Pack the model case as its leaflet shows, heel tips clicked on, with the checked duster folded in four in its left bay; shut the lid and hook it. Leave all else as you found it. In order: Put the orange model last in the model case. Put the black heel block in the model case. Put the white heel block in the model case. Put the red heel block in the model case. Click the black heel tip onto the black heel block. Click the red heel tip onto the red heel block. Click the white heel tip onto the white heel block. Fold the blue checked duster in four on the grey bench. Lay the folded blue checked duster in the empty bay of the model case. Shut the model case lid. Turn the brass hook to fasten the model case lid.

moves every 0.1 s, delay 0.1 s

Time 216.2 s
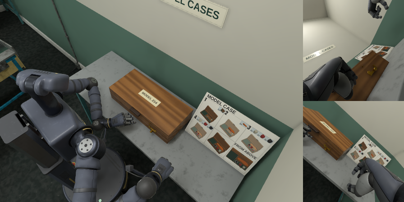C554 R512730318510599514556483581017t515524624i515569625m506544574r490541566l479539559e435718251 L474762396585545525450585516000t521456580i517453624m506456574r490460567l478461560e396750466

L512509489516507508500
L512510489516507508500
L513509489515508508500e508492498
L513509490515508508500e508493498
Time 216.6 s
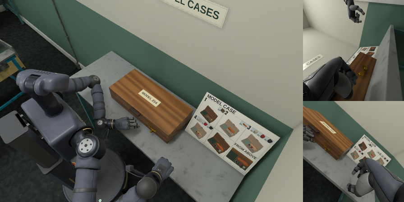C554 R512730318510599514556483581017t515524624i515569625m506544574r490541566l479539559e435718251 L480766392583549527444572541000t521456580i517453624m506456574r490460567l478461560e402744465

L512510489515507508500e515486496
L512510489516507508500
L513509489516508508500
L513509489516508508500
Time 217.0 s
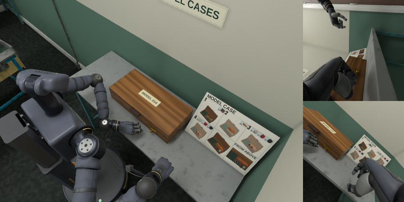C554 R512730318510599514556483581017t515524624i515569625m506544574r490541566l479539559e435718251 L485770387580552531442553562000t521456580i517453624m506456574r490460567l478461560e408739464

L512509489515507508500e513490491
L512510489515507508500e508501490
L514509493515507508500e506502492
L518508499513506507500e506497494
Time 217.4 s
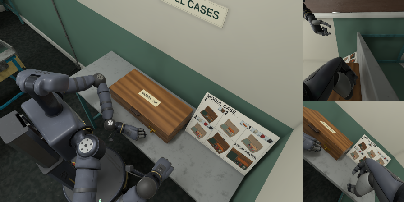C554 R512731318510598514556483581017t515524624i515569625m506544574r490541566l479539559e435718251 L491775383577554534444529578000t521456580i517453624m506456574r490460567l478461560e414734460

L519505507509505504500e502498498
L518502514e495504504
L512501514e493507505
L505499507e496504502
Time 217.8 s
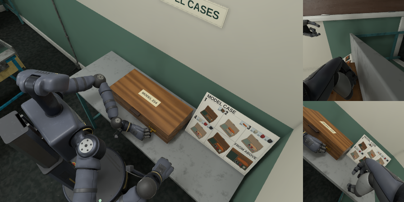C554 R512731318509599514556483581017t515524624i515569625m506544574r490541566l479539559e435718251 L498777387576554537447517583000t521456580i517453624m506456574r490460567l478461560e414734459

hold
hold
L500500500
L500496500e500501500
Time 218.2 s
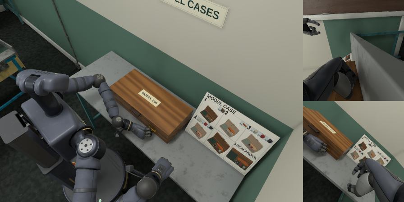C554 R512731318510599514556483581017t515524624i515569625m506544574r490541566l479539559e435718251 L499776387576554536448518583000t521456580i517453624m506456574r490460567l478461560e413735460

L501492499e500502499
L502490497e500502498
L503489497e500502498
L503487498e501501498
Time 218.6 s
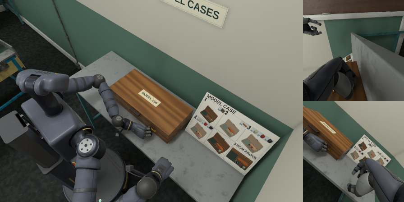C554 R512730318509599514556483581017t515524624i515569625m506544574r490541566l479539559e435718251 L500773387576554536448518583000t521456580i517454624m506456574r490460567l478461560e413736459

L501486499e500500500
L500486501i500497501e499500501
L498487503e498500503
L497487504e498497504
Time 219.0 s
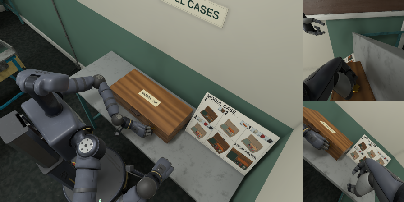C554 R512730318509599514556483581017t515524624i515569625m506544574r490541566l479539559e435718251 L500768386576554536448518583000t521456580i518453624m506456574r490460567l478461560e413736459

L496488505i499498501e498494506
L495490506e498494506
L494493507
L493495506
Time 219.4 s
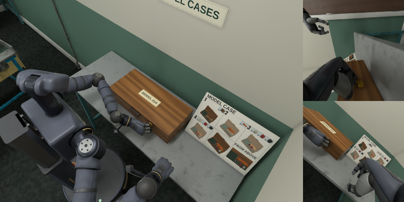C554 R512731318509598514556483581017t515524624i515569625m506544574r490541566l479539559e435718251 L498763388576554536448518583000t521456580i517449625m506456574r490460567l478461560e412735461

L494498506i500501500
L496499504i501505498
Li501509498
Li501511497
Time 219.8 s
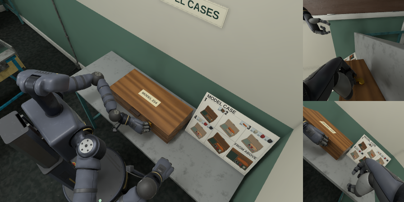C554 R512731317509598515556483581017t515524624i515569625m506544574r490541566l479539559e435718251 L497763389576554536448518583000t521456580i516443627m506456574r490460567l478461560e410734464

Li501512497
L497499501i502512496
L494498489i502514496
L490493478i502514496e507511484
L486476477i502514495e506513484
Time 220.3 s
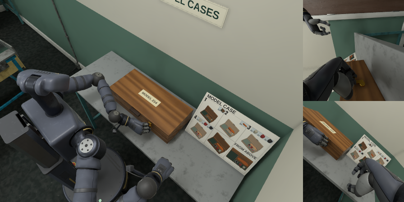C554 R512731318509599514556483581017t515524624i515569625m506544574r490541566l479539559e435718251 L496762386576554536447518583000t521456580i517450625m506456574r490460567l478461560e411734462

L485459486i501504499e506500492
L481454502i500499500e502485507
L476457516e496476518
L472462525i499495502
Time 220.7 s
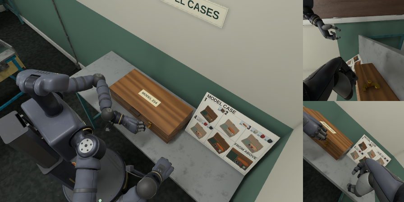C554 R512731318509598514556483581017t515524624i515569625m506544574r490541566l479539559e435718251 L488746383576554536447518583000t521456580i518457623m506456574r490460567l478461560e413734460

L471465527
L475471524
L481478519
L490488510
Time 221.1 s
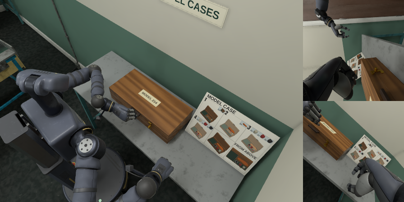C554 R512730318510598514556483581017t515524624i515569625m506544574r490541566l479539559e435718251 L477732394576554536448518583000t521456580i517452625m506456574r490460567l478461560e407725471

L497495503
hold
hold
hold
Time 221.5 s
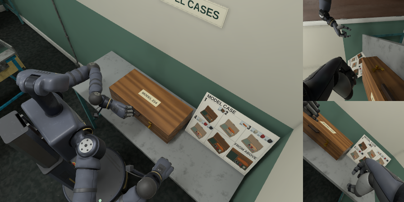C554 R512730318510598514556483581017t515524624i515569625m506544574r490541566l479539559e435718251 L475730395576554536448518583000t521456580i517452625m506456574r490460567l478461560e405723473

Lt500499508i499491502m500500504
Lt498508529i499472504m499496522r500501513l501502505
Lt496532542i500459503m498473543r499491538l500499526
Lt495551533i503454499m498448544r498455553l497475546
Lt496546515i505465496m499445527r498437540l493440537
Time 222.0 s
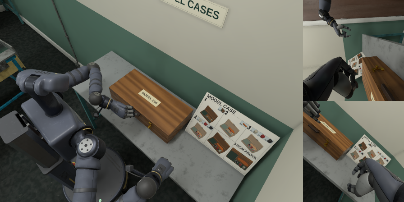C554 R512730318510599514556483581017t515524624i515569625m506544574r490541566l479539559e435718251 L475730395576554536447518583008t519464609i516430629m505452599r490461583l479464569e405723473

Lt498528501i504479496r499445515l494438515
Lt499511498m500483500r500476500l498463497
Lt500504499r500490498l501487495
Ll500494497
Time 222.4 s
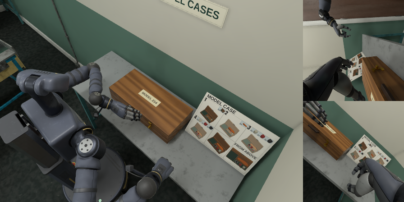C554 R512730318510599514556483581017t515524624i515569625m506544574r490541566l479539559e435718251 L475730395576554536447518583096t515511623i521395624m504397626r488398622l471401605e405723473

Ll500496498
Ll500498499
hold
hold
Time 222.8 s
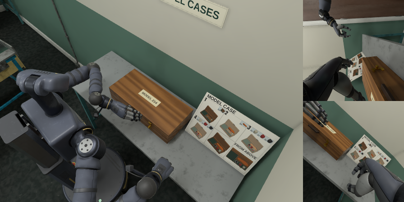C554 R512730318510599514556483581017t515524624i515569625m506544574r490541566l479539559e435718251 L475730395576554536448518583096t515512623i521394624m504394625r488394621l472396602e405723473

hold
hold
hold
hold
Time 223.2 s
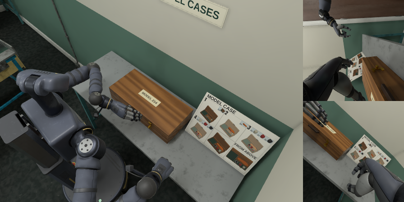C554 R512730318510599514556483581017t515524624i515569625m506544574r490541566l479539559e435718251 L475730395576554536447518583096t515512623i521394624m504394625r488394621l472396602e405723473

done
